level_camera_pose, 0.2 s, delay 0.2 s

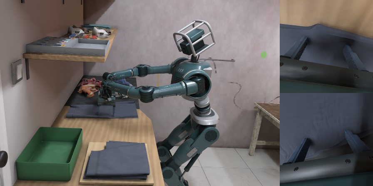R -197 700 1838, 0 100 0, -99 0 -10, 87. L -181 699 1643, 0 100 0, -100 0 -9, 87. Base. Camera 1516, 2 31 95, 100 -6 0
R451675710500600500401500490087 L455675661500600500400500491087 B500500500

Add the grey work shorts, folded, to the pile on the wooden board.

R450676710500600500401500490080 L455676660500600500400500491079
